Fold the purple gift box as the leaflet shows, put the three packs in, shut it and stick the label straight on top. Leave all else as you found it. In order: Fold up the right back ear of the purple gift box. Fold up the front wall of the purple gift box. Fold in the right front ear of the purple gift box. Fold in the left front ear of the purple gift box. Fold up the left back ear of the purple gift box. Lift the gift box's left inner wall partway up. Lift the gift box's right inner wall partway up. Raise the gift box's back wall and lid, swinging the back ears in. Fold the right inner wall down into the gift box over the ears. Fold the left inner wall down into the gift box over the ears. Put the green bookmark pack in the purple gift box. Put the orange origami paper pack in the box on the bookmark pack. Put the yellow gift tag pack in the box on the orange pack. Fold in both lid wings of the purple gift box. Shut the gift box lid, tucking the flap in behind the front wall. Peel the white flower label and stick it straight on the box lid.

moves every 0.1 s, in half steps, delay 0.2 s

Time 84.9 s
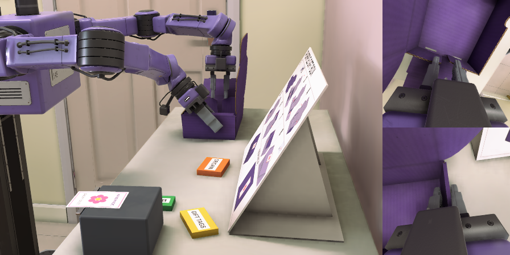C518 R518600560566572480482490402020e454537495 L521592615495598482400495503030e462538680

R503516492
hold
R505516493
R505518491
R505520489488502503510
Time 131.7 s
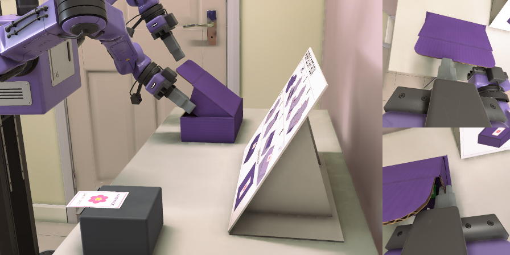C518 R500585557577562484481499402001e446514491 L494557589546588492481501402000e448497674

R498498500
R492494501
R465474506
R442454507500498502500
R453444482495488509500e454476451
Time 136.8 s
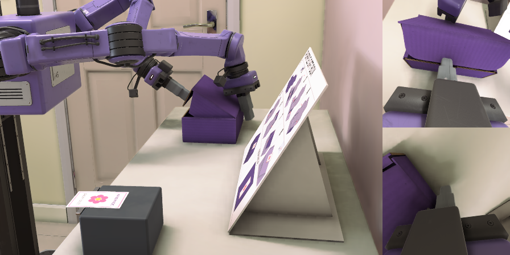C518 R541600579526596495584475452000e460537531 L498586588580557484480500402000e458507666

R510514499496500486500 L510516499
R512518499496500482500 L500514500
R514518498496500480500 L498514500
R518520498498502480500 L498510500
R520520498497500478500 L496504499
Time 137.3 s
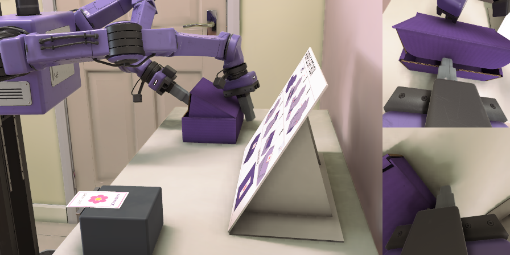C518 R542601579533594493582468453000e460536530 L499589587580557484480500402000e459509665

R520520496497500478500 L478490487
R520522496496500480500 L458474473
R520524496 L449464476
R518526496 L452462488
R514522496499500494500 L472474501
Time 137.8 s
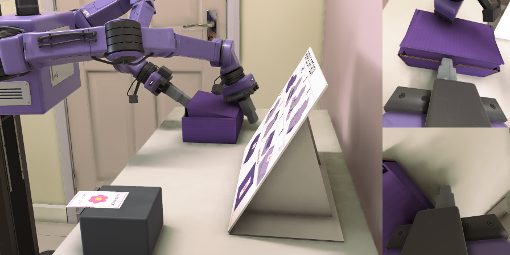C518 R545603579544590491578458454000e460536529 L493586584580557484480500402000e459506662

R512520497 L488488503e495492505
Re501514496 Le500502504
hold
hold
hold
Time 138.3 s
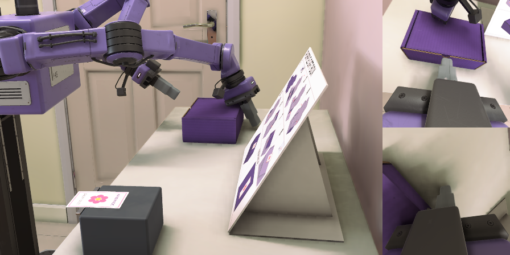C518 R546604579544589492578457454000e460537529 L489582585580557484480500402000e457504662

hold
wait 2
L508502499
hold
L508504499
hold
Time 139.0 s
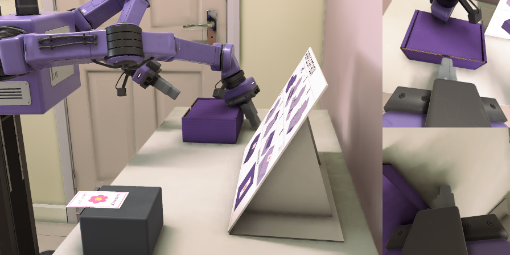C518 R546604579544589492578457454000e460538529 L489582585580557484480500402000e457504662

hold
hold
R515486492
R516460482497500494510
R506444449497498490506
R482442418495496489508e489442399
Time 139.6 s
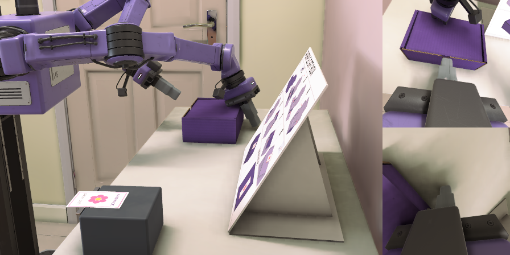C518 R546603579544589492578457454000e460536529 L489583585580557484480500402000e457504662

R462446392495494489500e478440368
R454452385495494489505e468446369
R452458385495494489500e456452372
R448464388493496489500e449460381
R444468390493496491500e442472386
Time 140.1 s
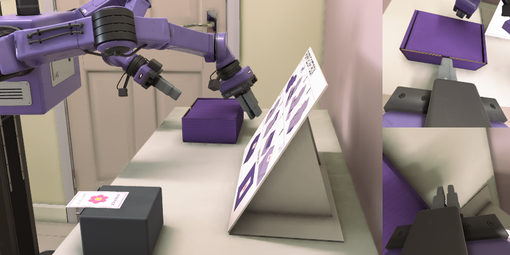C518 R540591557552585490575449458008e455524504 L490583584580558484480500402000e457504662

R438472389493496491504
R436476389493494491500
R434478389493494489503 L500498500
R432480390493494489500e407508397 L504486500507510507500
R432482390493494491500e399522400 L508474499514520516500
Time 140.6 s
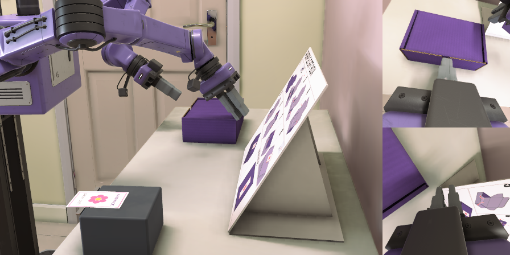C518 R529585536559580488572442464015e440519480 L490583584580558484480500402000e457504662

R432482388493494491500e390532407 L520472500521528524500
R432482390493496491505e383540416 L531480502521532526500
R430484390493496489500e372554423 L541490503521532526500
R430484390493496489503e363566434 L545492503521532526500
R430484388491494489500 L545496503521532526500
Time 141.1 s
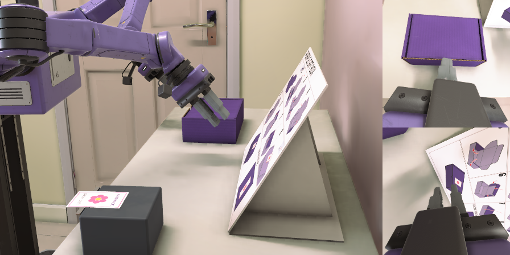C518 R514581513566574488569434470020e416526460 L493579584569570479464508407000e454504672

R430486388491494491500 L545496503521534526500
R428486390493494491500 L545498505521534526500
R428486392493496491505e353606502 L545498507521532526500
R428486392493496489500e353600520 L545498507523532523500
R426488392491496489500e364590537 L545498507523532523500
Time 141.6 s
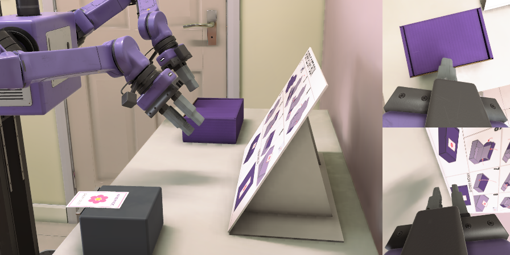C518 R497578487572568487564427477028e384547453 L504578585546586478439512422000e455507675

R426490394491496489500e373584550 L545498507523534523500
R425490398493494489505e387578560 L545496507521532526500
R422492405493494489500e396570569 L545496507521532526500
R417496412493494491500 L543496509521532526500
R410498420493496491500 L543496509521532524500
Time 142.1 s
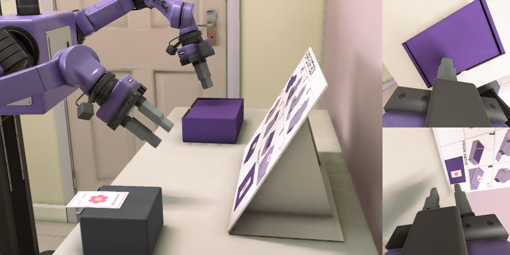C518 R482575467578561487559421483033e357565464 L513577586527595483422511439000e460512668

R408502427493496489505 L543496509521532524500
R407508429493494489500e417518581 L545496509521532524500
R409514431495494489503e414468569 L543494509521530524500
R419522435495494493500e409390544 L531496506514522516500
R431526444495496495500e422322522
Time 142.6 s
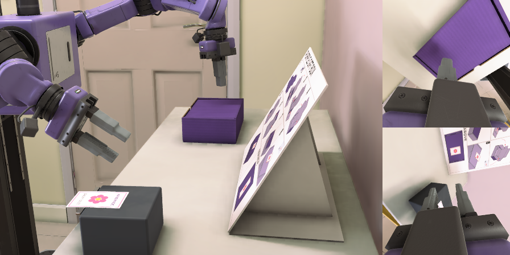C518 R461576449584553488552415490041e338571481 L524576588503600497407502463000e465518652

R439530449495496495500e454288506 Le501504494
R438542441e486326500
R439552433498502498500e500396500
R455544447498502500503e504458500
Re504490498 L500498498
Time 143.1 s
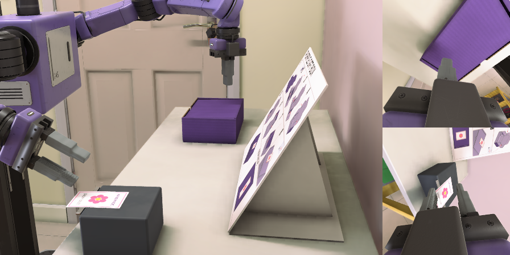C518 R448582438586550489550413493041e329536484 L526576589500600500405500468000e466520648

hold
hold
hold
hold
hold
